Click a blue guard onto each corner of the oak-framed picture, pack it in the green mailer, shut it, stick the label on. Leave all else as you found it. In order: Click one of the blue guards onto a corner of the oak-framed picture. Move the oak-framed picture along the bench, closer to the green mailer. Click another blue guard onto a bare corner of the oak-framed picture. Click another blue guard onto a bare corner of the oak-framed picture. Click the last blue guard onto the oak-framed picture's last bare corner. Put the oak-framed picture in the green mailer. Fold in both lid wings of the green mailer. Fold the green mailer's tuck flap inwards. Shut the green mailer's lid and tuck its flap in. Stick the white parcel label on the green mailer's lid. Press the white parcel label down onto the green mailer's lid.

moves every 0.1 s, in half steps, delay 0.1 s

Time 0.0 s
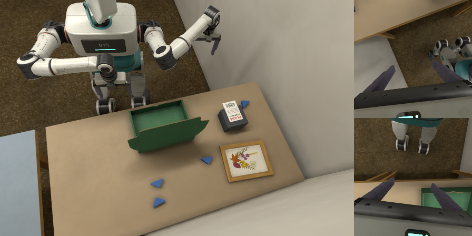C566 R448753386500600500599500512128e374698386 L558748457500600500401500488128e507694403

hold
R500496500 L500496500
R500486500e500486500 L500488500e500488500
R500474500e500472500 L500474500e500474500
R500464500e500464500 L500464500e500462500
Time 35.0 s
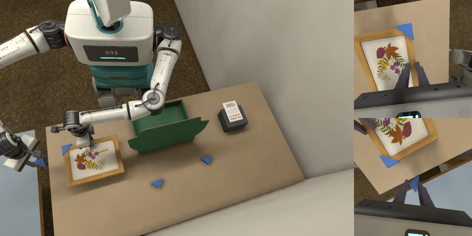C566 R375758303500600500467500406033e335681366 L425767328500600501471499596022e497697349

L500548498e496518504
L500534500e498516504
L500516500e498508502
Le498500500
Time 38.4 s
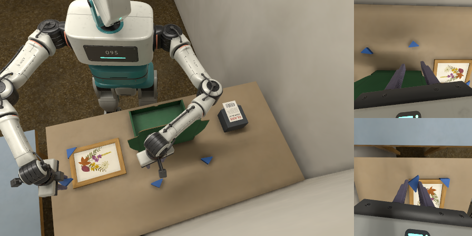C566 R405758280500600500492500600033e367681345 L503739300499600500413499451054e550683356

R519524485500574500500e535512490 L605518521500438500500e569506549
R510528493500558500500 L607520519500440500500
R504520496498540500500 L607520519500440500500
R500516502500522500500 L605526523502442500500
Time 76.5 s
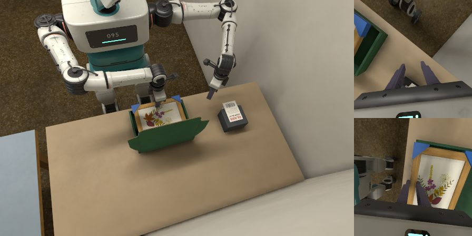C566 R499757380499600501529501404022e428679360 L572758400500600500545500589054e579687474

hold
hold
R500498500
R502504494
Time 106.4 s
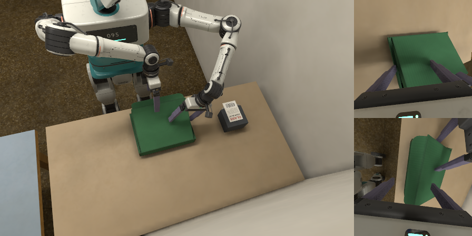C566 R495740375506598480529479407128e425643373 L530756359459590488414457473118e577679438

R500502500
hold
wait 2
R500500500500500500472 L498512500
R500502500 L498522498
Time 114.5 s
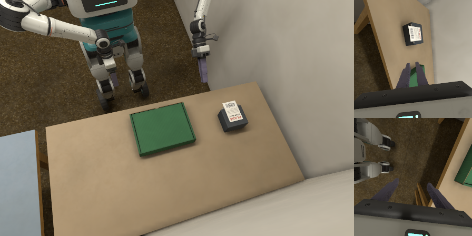C566 R440758418502600495542495409100e377651403 L560742409522561424517421442018e559683531

hold
hold
hold
hold
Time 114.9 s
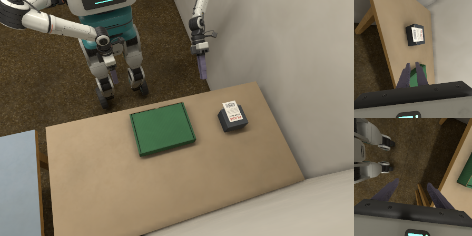C566 R440758420502600495543495410100e377651406 L560742411523561424517421442018e557683535

hold
hold
L520504493
L543508489
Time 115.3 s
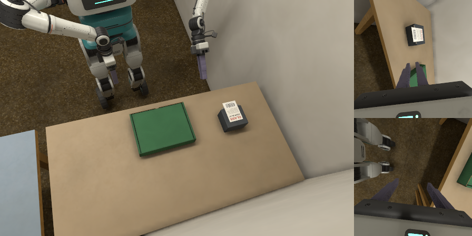C566 R440758421502600495543495410100e377651405 L560742412523561424517421442018e557683535

L563512484
L578514479
L586516477
L588518478502498500500
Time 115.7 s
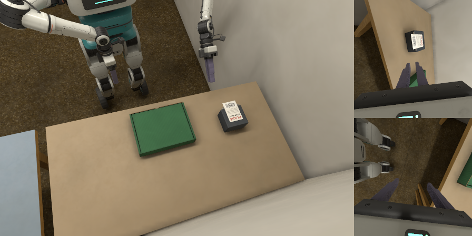C566 R440758421502600495543495410100e377651406 L573744408523561424517421442018e558683532

L586520477
L578522479
L551528489
L522528497
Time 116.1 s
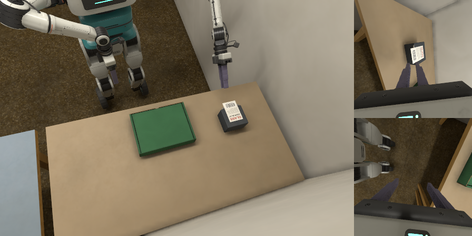C566 R439758421502600495543495410100e377651406 L591749403523562425518421441018e558682522

L506518500
L502508500
L500504498
hold
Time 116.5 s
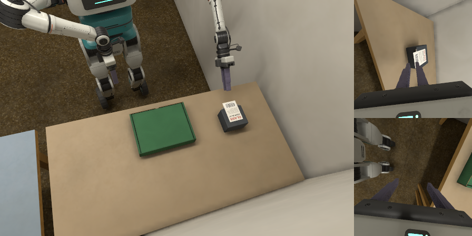C566 R439758421502600495543495410100e377651406 L594753403523562425518421441018e558684520

L500500498
hold
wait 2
L503510488
L506522474
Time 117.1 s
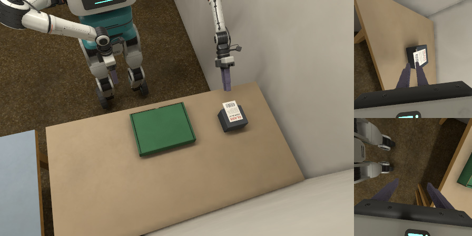C566 R440758421502600495543495410100e377651406 L594753402523562425518421441018e558684520

L506528468
L506526468
L506520468500502500500
L508516468
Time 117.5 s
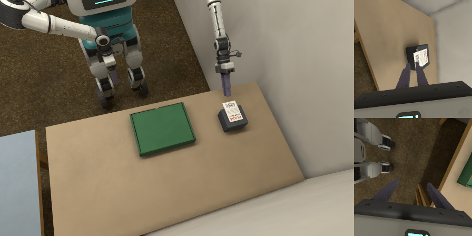C566 R440758421502600495543495410100e377651406 L595758396523562425518421441018e557687512

L510510471
L510504473
L508496476
L505492478
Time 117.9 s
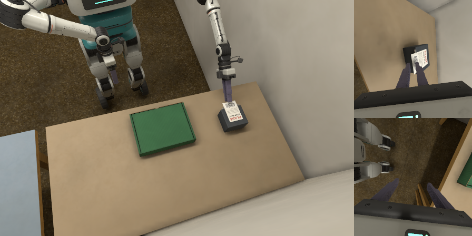C566 R440758421502600495543495410100e377651406 L597761389522562425518421441018e555691505

L505490482
L505488484
L503494492
hold
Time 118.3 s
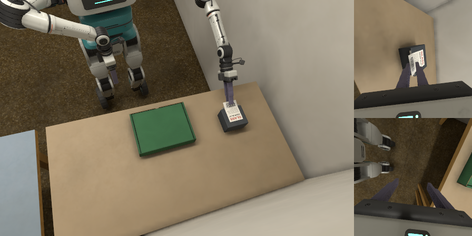C566 R440758421502600495543495410100e377651406 L598758385522562425518422441018e554692501

hold
hold
L500500500500500500482
hold
hold
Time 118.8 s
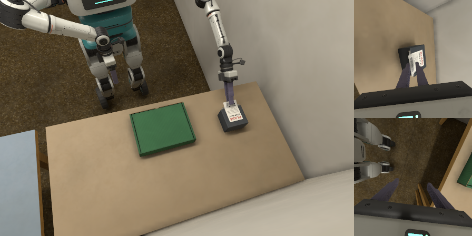C566 R440758421502600495543495410100e377651406 L598758385523562425518421441018e554692501

hold
hold
hold
L500500504
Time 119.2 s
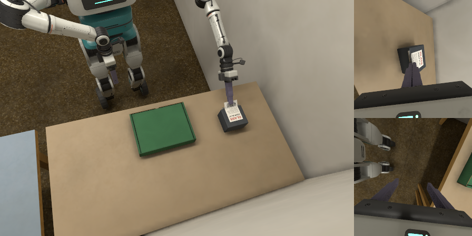C566 R439758421502600495543495410100e377651406 L598758385523561424517421441000e554692501

L499484508
L497464514
L495450516
Re500500500 L495448514e507464522
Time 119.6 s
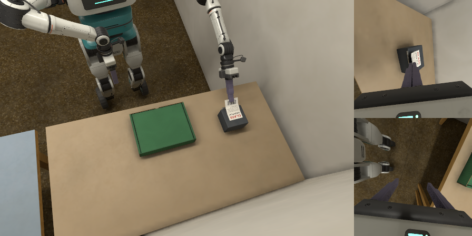C566 R440758421502600495543495410100e377651406 L598753387523562425518421441000e555690503

L495444516
L493436520
L486430523
L479426517
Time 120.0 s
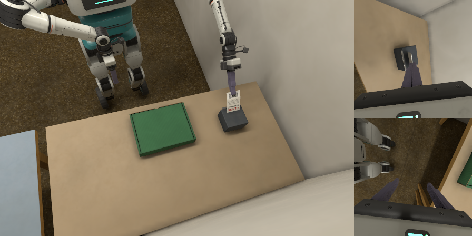C566 R439758421502600495543495410100e377651406 L597740391523562425518421441000e556682510

L457434487
L435446458e492464475
L422460441e487464457
L418468437e483470449
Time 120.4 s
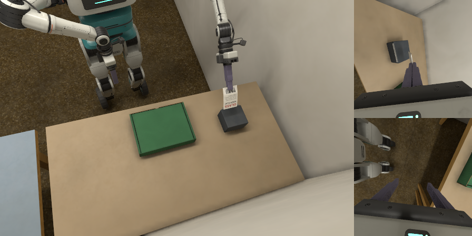C566 R440758421502600495543495410100e377651406 L585726387523562425518421441000e556675512

L412482440e481476447
L405492446e479478447
L401502450e477482448
L401508456498498500500e475486446
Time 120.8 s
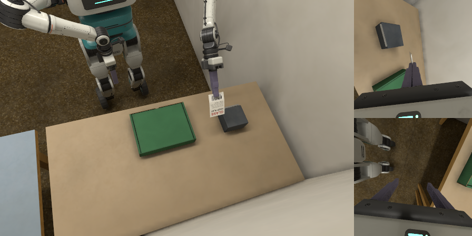C566 R440758421502600495543495410100e377651406 L565723374523562425517421441000e552669500

L398516459
L398520463
L398524465
L398524465
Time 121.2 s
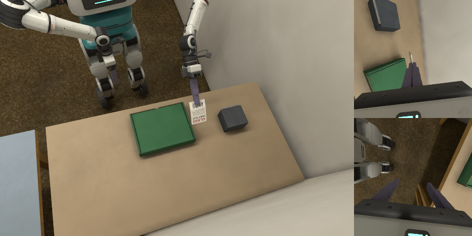C566 R440758421502600495543495410100e377651406 L543726365524561425518421441000e546668488

L400526468e470532444
L400528468e470554444
L402532470e467570446
L410534472e463574450
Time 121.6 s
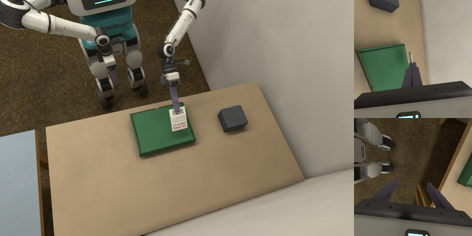C566 R440758421502600495543495410100e377651406 L518733357523562425518421441000e538679473

L435534482500500500500e470562464
Re498500500 L464532492e481548483
L486520497e492534494
L496510498e498522500
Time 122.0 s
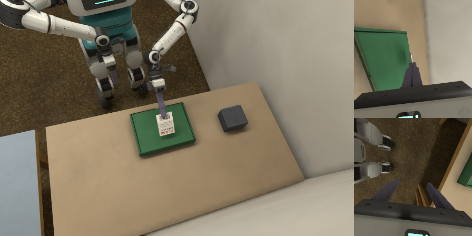C566 R440758421502600495543495410100e377651406 L508739354524562425518421441000e533689468

Le500518502
L500502498
hold
hold
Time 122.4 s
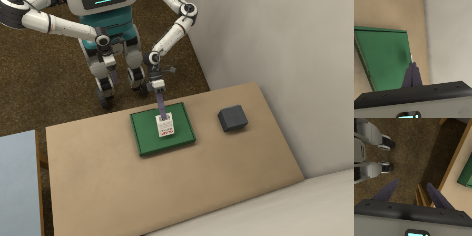C566 R439758421502600495543495410100e377651405 L508740354524562425518421441000e533693468

hold
L500518500e500526504
L500534502e498542504
L500540502e496550506
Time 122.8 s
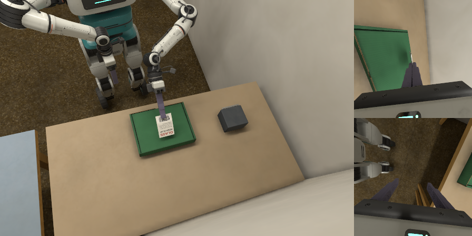C566 R439758421502600495543495410100e377651405 L508743354523562425518421441000e533695468

L498538504e495548508
L495536510e497546512
L495532514e499544514
L497530516e499544516
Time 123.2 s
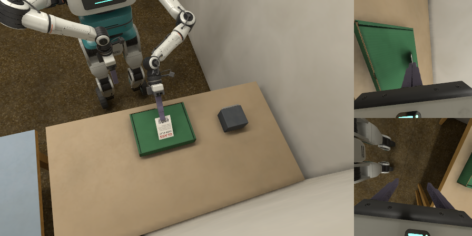C566 R440758421502600495543495410100e377651406 L508751355523562425518421441000e532705469

L495528518e499542518
L495528516e499532516
L497528514e497530514
L497526510e495530512
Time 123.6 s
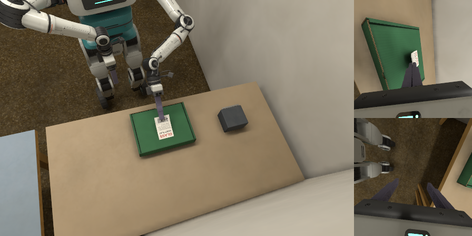C566 R439758421502600495543495410100e377651406 L507757359523562425518421441000e531714473

L497524508e495524510
L498514504e498512506
Le498506502
hold
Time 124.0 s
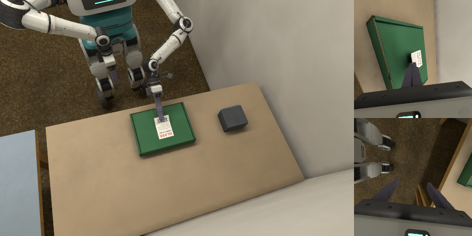C566 R440758421502600495543495410100e377651406 L506761360523561425518421441000e531719475

hold
L498500500500502500510
hold
hold
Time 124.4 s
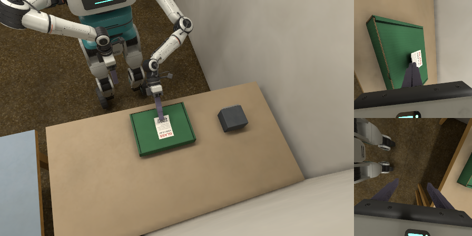C566 R440758421502600495543495410100e377651406 L506761360523561424518421441004e530719475

hold
L500500504
L495498516
L492498530e507516518
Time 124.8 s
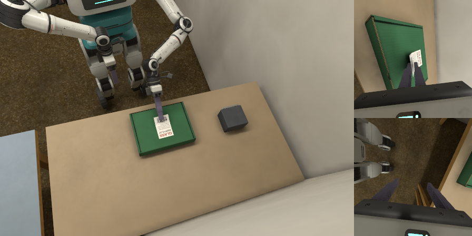C566 R439758421502600495543495410100e377651406 L506761361523561424517421441010e531719475

L490498537e504526524
L492496536
L497488512
L505482486
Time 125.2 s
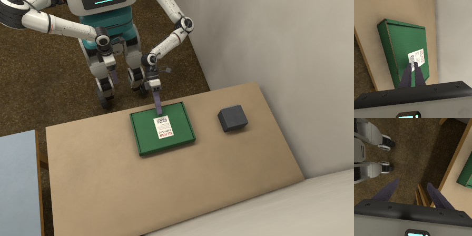C566 R439758421502600495543495410100e377651406 L504760368523561424517421441010e532723480

L508492468
L511508461
L510520467
L508524476
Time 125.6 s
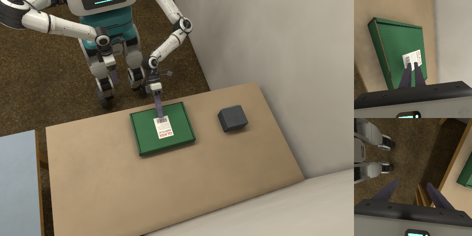C566 R439758421502600495543495410100e377651406 L506760361523562425517421441010e530722477

L503526490
L500524498
L500514500
L500512500
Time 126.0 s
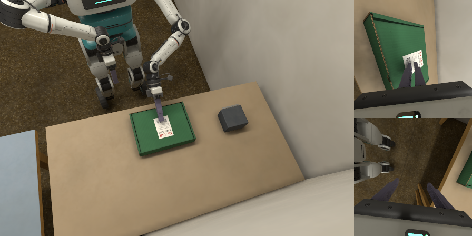C566 R439758421502600495543495410100e377651406 L507763359523561424517421442009e528723476

L502498498
L502486494e505482490
L507480478
L512486463
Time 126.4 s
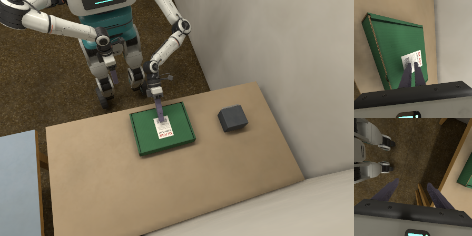C566 R439758421502600495543495410100e377651406 L507762358523561424517421441010e528722475

L511500459
L510510467
L507518480
L502522494
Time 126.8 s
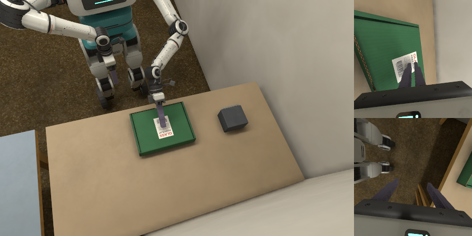C566 R439758421502600495543495410100e377651406 L510762350523562425518421441010e524720470

L498516500
L500512500
L500498500
L500486496
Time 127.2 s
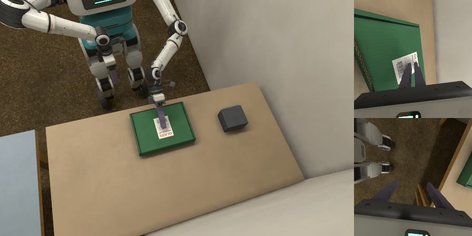C566 R439758421502600495543495410100e377651406 L510763350523561424517421442010e523721470

L505482478
L512486463e482476473
L513500461
L510510467
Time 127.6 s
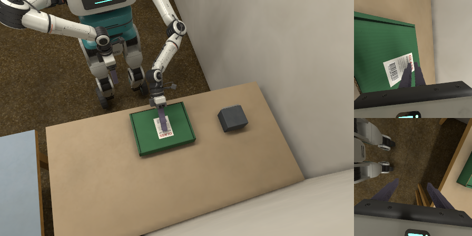C566 R439758421502600495543495410100e377651406 L511760344523561424517421441010e521718467

L505518480
L503520492
L500516500
L500512502
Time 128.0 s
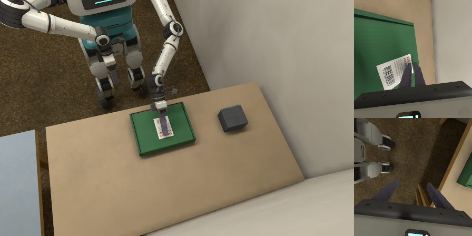C566 R439758421502600495543495410100e377651406 L512763340523561424517421442010e517717463

L500496502
L500476502
L500460500
L500460500
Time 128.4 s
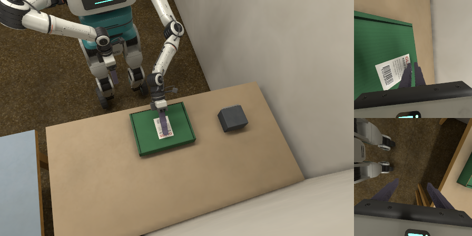C566 R439758421502600495543495410100e377651406 L512760340523561424517421441010e518717464

L502478500
hold
L500498500
hold
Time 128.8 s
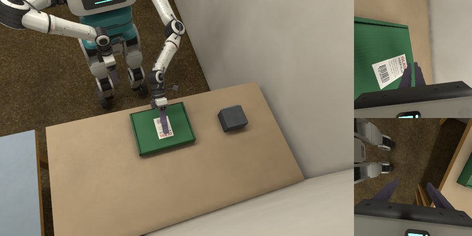C566 R440758421502600495543495410100e377651406 L512756340523561425517421441010e519715463

hold
hold
L495480514500500500540e516490505
L490454529500500500540e531484514
L487430543500500500540e539482519
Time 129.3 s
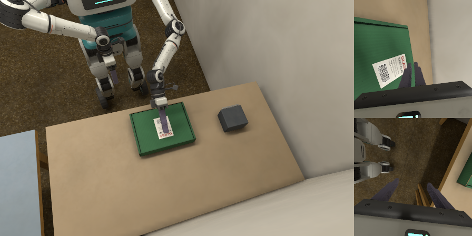C566 R439758421502600495543495410100e377651406 L512754342523561425517421441010e520714464

L485420553502500500540e539480521
L482414557502498502526e535474518
L485414553e531470516
L485430545500500500500e521476509
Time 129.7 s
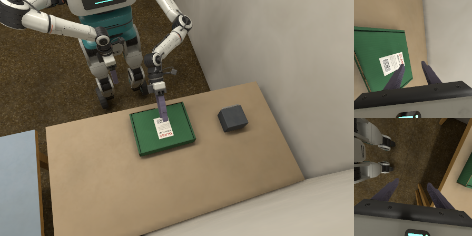C566 R440758421502600495543495410100e377651406 L509737352523561425518421441059e529709468

L490448533e516480507
L495474518
hold
L500502498
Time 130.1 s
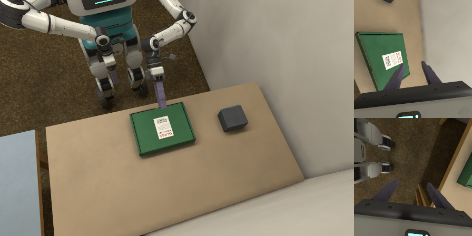C566 R439758421502600495543495410100e377651406 L507725360523561424518421441059e532705470

L500502496
hold
hold
hold
